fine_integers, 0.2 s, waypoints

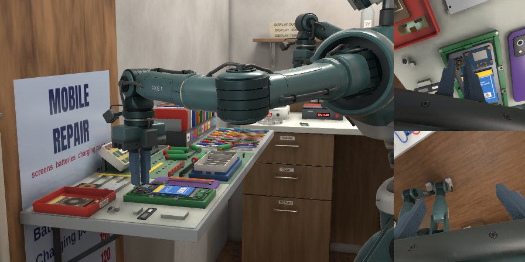R 346 -348 1101, 1 0 -100, 0 -100 0, 110. L 446 429 949, 0 1 -100, -28 -96 -1, 14. Base. Camera -188 1239 1230, 51 -84 -17, -86 -52 -1
34627,-34765,110100,-31388,-9,-198,11000,44625,42879,94854,-31050,4426,-14,1409,0,0,0

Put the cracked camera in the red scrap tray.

34618,-34766,110100,-31387,-7,-190,11000,44677,42900,94699,-30993,4551,-88,1409,-1,2,0
